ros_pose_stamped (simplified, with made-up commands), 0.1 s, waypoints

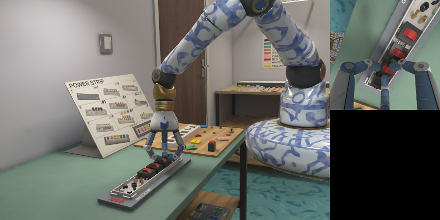R 417 291 36, -4 15 -99, 100 -2 -5, 21, tips 0 -18 133, 17 9 133, -16 9 132. Base. Camera 10 1021 348, 47 -86 -19, -88 -47 -4
pose: {position: {x: 0.4170, y: 0.2914, z: 0.0362}, orientation: {x: -0.714, y: -0.696, z: -0.037, w: 0.070}}
gripper: {position: 0.0215}
thumb: {thumb_x: 0.0000, thumb_y: -0.0185, thumb_z: 0.1327}
index: {index_x: 0.0167, index_y: 0.0093, index_z: 0.1329}
middle: {middle_x: -0.0161, middle_y: 0.0094, middle_z: 0.1324}
base: {forward: 0.0000, left: 0.0000, turn_left: 0.000}

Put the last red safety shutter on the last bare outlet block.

pose: {position: {x: 0.4170, y: 0.2914, z: 0.0382}, orientation: {x: -0.714, y: -0.696, z: -0.030, w: 0.062}}
gripper: {position: 0.0222}
thumb: {thumb_x: 0.0000, thumb_y: -0.0186, thumb_z: 0.1333}
index: {index_x: 0.0171, index_y: 0.0094, index_z: 0.1331}
middle: {middle_x: -0.0158, middle_y: 0.0092, middle_z: 0.1319}
base: {forward: 0.0003, left: -0.0004, turn_left: -0.001}
